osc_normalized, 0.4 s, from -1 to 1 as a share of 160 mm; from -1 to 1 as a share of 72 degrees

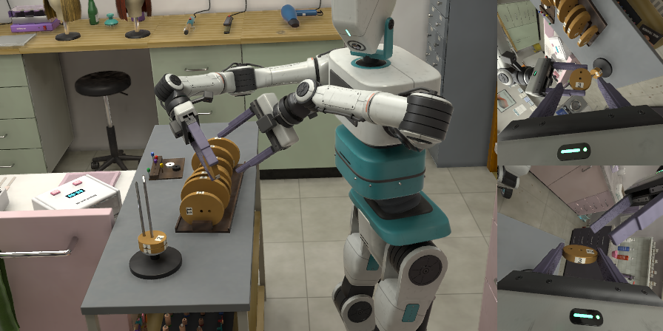R 517 90 268, -27 77 -58, 11 62 78, 79. L 468 111 315, 65 -44 -62, -29 61 -73, 86. Base. Camera 725 1531 994, -18 -88 -45, -97 23 -6

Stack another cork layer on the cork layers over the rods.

[0.000, 0.000, 0.000, 0.000, 0.000, 0.004, -0.03, 0.182, -0.124, -0.178, 0.000, 0.000, 0.000, -0.35, 0.000, 0.000, 0.000]
